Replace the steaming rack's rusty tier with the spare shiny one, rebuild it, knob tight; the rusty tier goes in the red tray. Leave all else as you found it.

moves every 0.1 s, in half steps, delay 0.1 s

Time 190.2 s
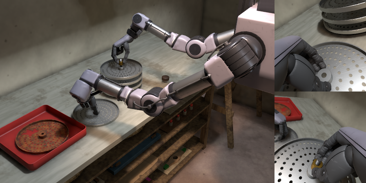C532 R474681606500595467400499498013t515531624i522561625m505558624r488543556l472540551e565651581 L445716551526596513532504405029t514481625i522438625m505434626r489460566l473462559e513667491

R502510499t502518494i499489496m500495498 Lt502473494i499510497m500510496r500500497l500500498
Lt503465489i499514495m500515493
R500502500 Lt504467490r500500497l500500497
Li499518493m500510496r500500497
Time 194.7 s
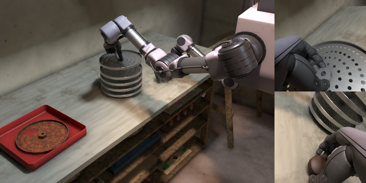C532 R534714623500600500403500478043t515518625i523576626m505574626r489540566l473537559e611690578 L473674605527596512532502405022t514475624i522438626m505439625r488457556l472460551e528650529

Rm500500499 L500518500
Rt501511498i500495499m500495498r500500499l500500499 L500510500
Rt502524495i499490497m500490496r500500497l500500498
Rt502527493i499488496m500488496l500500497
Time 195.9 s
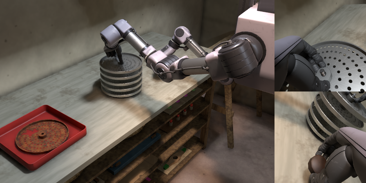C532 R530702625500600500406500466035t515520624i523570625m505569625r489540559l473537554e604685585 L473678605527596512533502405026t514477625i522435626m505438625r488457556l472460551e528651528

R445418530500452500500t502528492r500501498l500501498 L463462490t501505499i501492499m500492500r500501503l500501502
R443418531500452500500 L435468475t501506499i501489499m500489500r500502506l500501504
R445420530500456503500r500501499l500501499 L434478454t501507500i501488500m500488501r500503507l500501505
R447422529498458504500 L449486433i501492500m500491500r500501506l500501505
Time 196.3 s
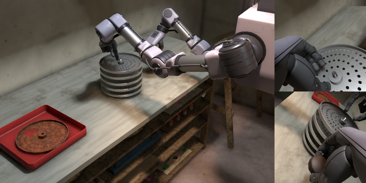C532 R518684631500600500424500435034t514520624i523570625m505569625r488542556l473539551e587667599 L466670603527596512532502405037t515482624i523429625m505430625r488459558l472461553e522644527

R456436524497462500500 L473496418t500502500m500495500r500500504l500501504
R462446520498466497500 L492500410r500500503l500501503
R471458514500474497500 L500500404t500499500l500501502
R480470510504482499500 L500502401
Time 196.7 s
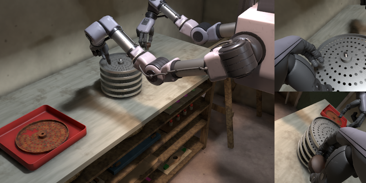C532 R507670637500600498446498416034t514520624i523570625m505569625r488542556l472539551e573640607 L459668586527596512533503406049t515486624i523421625m505422625r489460565l473462558e517651518

R491486504506490501500 L500502401
L500502404
L500502401
R500500500500500500500 L499500407
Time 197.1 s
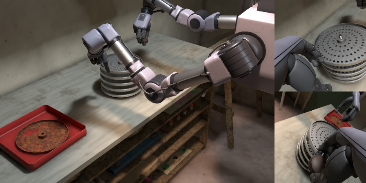C532 R505665638500600500454500411034t514520624i523570625m505569625r488542556l472539551e570629607 L460668564526596512533503406049t515485624i523421625m505422625r489460566l473463559e516663504

Rt504527492m500486495r500501500l500501500 L499500420
L500500431
L501500450
L500500466
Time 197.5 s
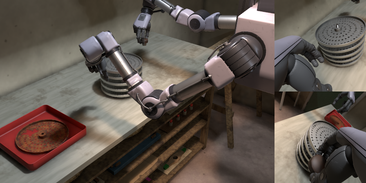C532 R505665638500600500454500411034t515520624i523570625m505569625r488543556l472540551e570629607 L460668546527596512533503406049t515485624i523421625m505422625r489460566l473463559e513669487

L500500483
hold
hold
B500500501
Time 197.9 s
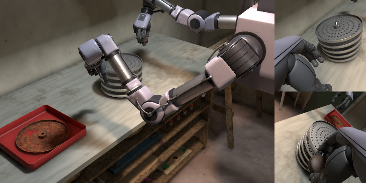C532 R505665638500600500454500411034t515520624i523570625m505569625r488543556l472540551e570629607 L460668541527596512533503405049t515485624i523421625m505422625r489460566l473463559e512669482

B500500509
B500501525
B499501543
R498500497 B499502556
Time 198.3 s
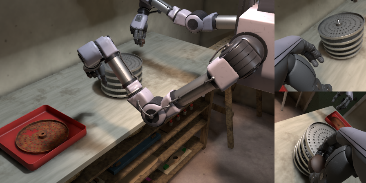C532 R498665632500600500459500409034t516520624i523570625m505569625r488543556l472540551e566629606 L459669534527595513537503407049t515485624i523421625m505422625r489460566l473463559e513669479

B499502560
B500501556
B500501546
B500501529
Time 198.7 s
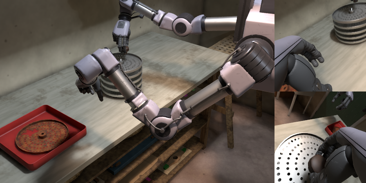C532 R478666609500600500475500403034t516520624i523570625m505569625r488543556l472540551e550628595 L456668505524596518553503415049t515485624i523421625m505422625r489460566l473463559e519669460

B500500513
hold
hold
Rt501527493
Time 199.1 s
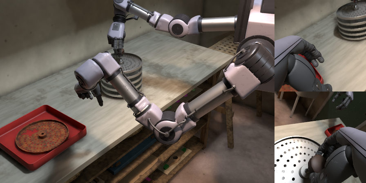C532 R474665604500600500479500402034t516520624i523570625m505569625r488543556l472540551e545629591 L456669499523595519556503417049t515485624i523421625m505422625r489460566l473463559e522669455

hold
hold
L500500500
hold
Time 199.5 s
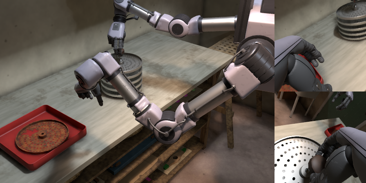C532 R474665604500600500479500402034t514520624i523570625m505569625r488543556l472540551e545629592 L456668499523596518556502417049t515485624i523421625m505422625r489460566l473463559e522669456

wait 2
R500508500t504528492
R500516500
R500518500
R500514500
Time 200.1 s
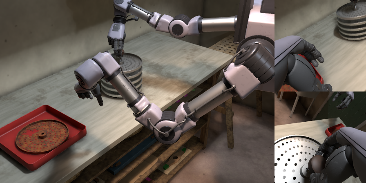C532 R474667604500600500479500402034t515520624i523570625m505569625r488543556l472540551e545629591 L456668499523596518556502417049t515485624i523421625m505422625r489460566l473463559e522669455

R500512500500496500500
R500510500500492500500
R500506500
R500504500
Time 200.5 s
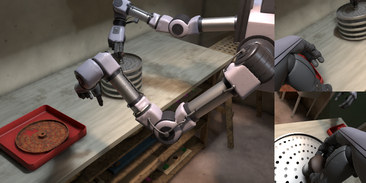C532 R474670604500600500482500402034t515520624i523570625m505569625r488543556l472540551e545628591 L456669499523596518556502417049t515485624i523421625m505422625r489460566l473463559e522669455

hold
R500502500
hold
hold
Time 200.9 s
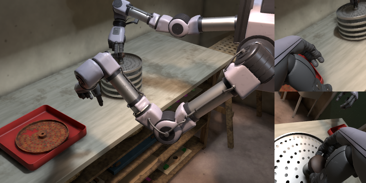C532 R474671604500600500482500402034t515520624i523570625m505569625r488543556l472540551e545628591 L456669499523596518556502417049t515485624i523421625m505422625r489460566l473463559e522669455

R498498501500518500500
R498498501500538500500
R498498501500560500500
R498500501500580500500
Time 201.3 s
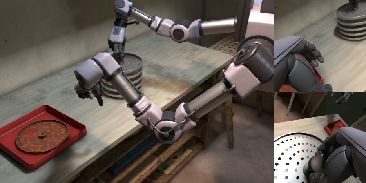C532 R474671604500600500469500405034t515520624i523570625m505569625r488543556l472540551e547637591 L456669499523596518556502417049t515485624i523421625m505422625r489460566l473463559e522669455

R499500503500592500500
R499500503500606500500
R499500503500614500500
R499498503500616500500
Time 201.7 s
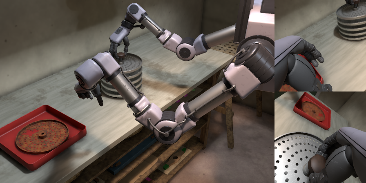C532 R474671605501600500415501447034t516520624i523570625m505569625r488543556l472540551e555658585 L456668499523595518556502417049t515485624i523421625m505422625r489460566l473463559e522669455

R501498502500616500500
R501500502500614500500
R501500502502614499500
R500500500501614497500t501528492i499486497
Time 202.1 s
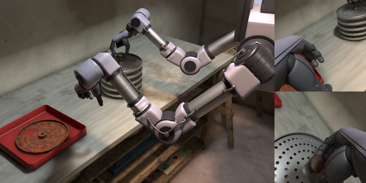C532 R474671605500600499405500532034t516520624i523570625m505569625r488543556l472540551e557665567 L456668499523596518556502417049t515485624i523421625m505422625r489460566l473463559e522669455

R500500500501614497500
R500500500501614497500
R502500499501616497500
R502500499500614500500
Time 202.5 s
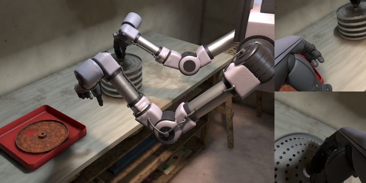C532 R474671605500600499464501593034t514520624i523570625m505569625r488543556l472540551e552658557 L456668499523596518556502417049t515485624i523421625m505422625r489460566l473463559e522669455

R502500499500602500500
R502500499500582500500
R500500500500566500500
R502500499498548501500
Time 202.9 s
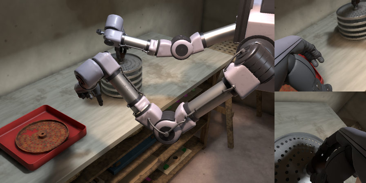C532 R475671605500600500537500593034t514520624i523570625m505569625r488543556l472540551e543640562 L456668499523596518556503417049t515485624i523421625m505422625r489460566l473463559e522669455

R502498499498524501500t504527492
hold
hold
hold
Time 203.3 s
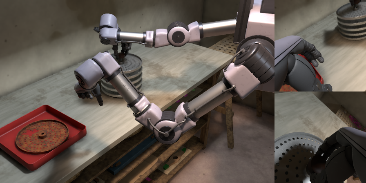C532 R475671605500600500557500582034t515520624i523570626m505569625r488543556l472540551e539628564 L456668499523596518556502417049t515485624i523421625m505422625r489460566l473463559e522669455

R500498500500494500500t501514497i499493498m500493497
R500498500500490500500t499500500i500499500m500499500
R500498500500482500500t499500500i500501500m500501500
R497498499500468500500t499500500
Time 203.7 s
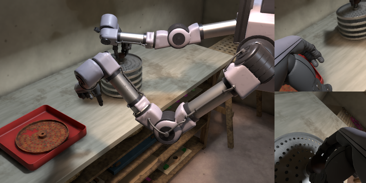C532 R475671605500600500554500584036t515519624i523570625m505569625r488543556l472540551e540631564 L456668499523596518556502417049t515485624i523421625m505422625r489460566l473463559e522669455

R497500499500442500500t500500499i500501500m500501500
R498502501500418500500t500499500i500501500m500501500
R500504500500402500500t500495500i500505500m500504500
R499502498500392500500t500494501i501507500m500508500r500498504l500499504
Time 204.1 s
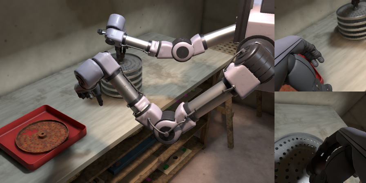C532 R474671605500600500514501599039t514518624i523572626m505572625r488543556l472540551e546647560 L456668499523596518556502417049t515485624i523421625m505422625r489460566l473463559e522669455

R499502498502384499500t501497500r500499505
R500500500502386499500t501500500m500504500r500499505l500499504
R501498502500384500500r500499505l500499504
R499498503501384502500t500501500r500499505l500499504
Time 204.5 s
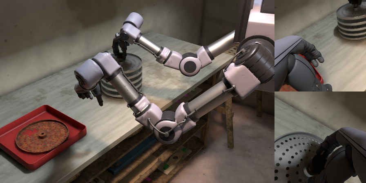C532 R474671604501600500436501577050t515513624i523579626m505579625r488542560l473539555e554662558 L456669499523595518556502417049t515485624i523421625m505422625r489460566l473463559e522669455

R498498501501384502500r500499504l500499503
R499500498500384500500l500499502
R500498500497382499500r500499501
R503498501497384499500
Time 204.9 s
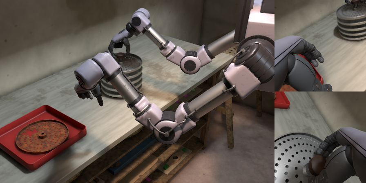C532 R474671604500600501400500499050t515514624i523579626m505579625r489541565l473538559e557665573 L456669499523596518556502417049t515485624i523421625m505422625r489460566l473463559e522669455

R503498501497384499500
R503498501497384499500
R501498502497400499500
R501498502498422501500
